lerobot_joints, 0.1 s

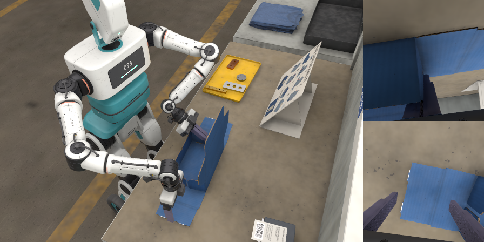R joints 85 37 -96 70 92 -80 14, 560 -258 54, -3 4 -100, -32 95 5, 111. L joints 84 16 -122 115 26 -93 129, 487 99 34, 75 18 -64, -24 97 0, 2. Torso joints 361. Base. Camera 1008 -686 1187, -45 52 -73, 80 60 -7
{"right_j1.pos": 85.4, "right_j2.pos": 37.3, "right_j3.pos": -96.0, "right_j4.pos": 70.2, "right_j5.pos": 92.3, "right_j6.pos": -80.4, "right_j7.pos": 13.8, "right_grip.pos": 87, "left_j1.pos": 83.6, "left_j2.pos": 16.1, "left_j3.pos": -121.7, "left_j4.pos": 115.3, "left_j5.pos": 26.1, "left_j6.pos": -93.3, "left_j7.pos": 129.0, "left_grip.pos": 2, "t1.pos": 360.6, "forward.pos": 0.0, "left.pos": 0.0, "turn_left.pos": 0.0}

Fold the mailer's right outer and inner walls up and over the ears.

{"right_j1.pos": 84.1, "right_j2.pos": 36.7, "right_j3.pos": -97.9, "right_j4.pos": 69.3, "right_j5.pos": 92.6, "right_j6.pos": -77.3, "right_j7.pos": 13.6, "right_grip.pos": 87, "left_j1.pos": 83.7, "left_j2.pos": 16.2, "left_j3.pos": -121.5, "left_j4.pos": 115.1, "left_j5.pos": 26.6, "left_j6.pos": -92.8, "left_j7.pos": 128.7, "left_grip.pos": 0, "t1.pos": 359.7, "forward.pos": 0.0, "left.pos": -0.1, "turn_left.pos": 0.0}
